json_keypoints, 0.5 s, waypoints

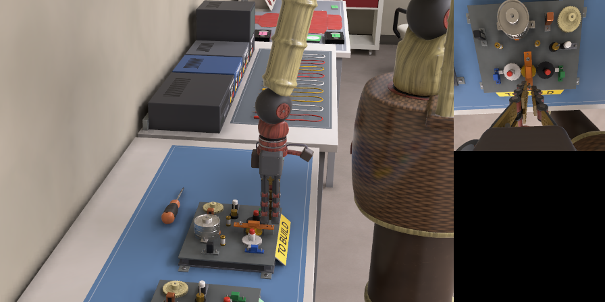R 337 343 77, 0 0 -100, 19 -98 0, 8. Base. Camera -23 1661 847, 31 -86 -41, -94 -34 0
{"arm": {"points": [336.9, 343.4, 197.5, 333.9, 356.9, 77.4, 339.2, 329.4, 77.5]}, "base": [0.0, 0.0, 0.000]}

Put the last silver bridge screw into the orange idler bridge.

{"arm": {"points": [336.5, 343.1, 191.5, 334.3, 352.9, 71.5, 338.1, 333.3, 71.5]}}
